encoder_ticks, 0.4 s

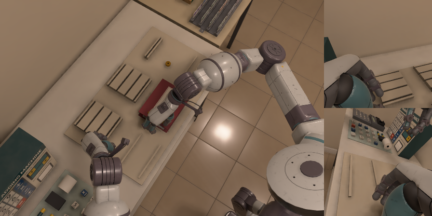R joints 118 39 -73 114 85 -67 6, 666 34 72, -1 0 -100, 38 93 -1, 40, tips 25 26 154, 34 86 155, 9 86 154. L joints 119 66 -60 112 83 -75 65, 738 260 208, -2 -46 -89, -99 -14 9, 17, tips 21 -39 153, 30 -76 155, 6 -76 155. Torso joints 281. Base. Camera 413 494 1386, 20 -37 -91, -76 -64 9
3391,2487,1217,3341,3018,1286,2122,40,25,26,154,34,86,155,9,86,154,3402,2798,1369,3326,2991,1191,2782,17,21,-39,153,30,-76,155,6,-76,155,281,0,0,2048

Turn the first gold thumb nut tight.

3391,2469,1217,3313,3017,1287,2109,30,20,36,152,34,86,155,9,86,154,3402,2797,1369,3325,2990,1191,2782,16,21,-39,153,30,-76,155,6,-76,155,281,0,0,2048
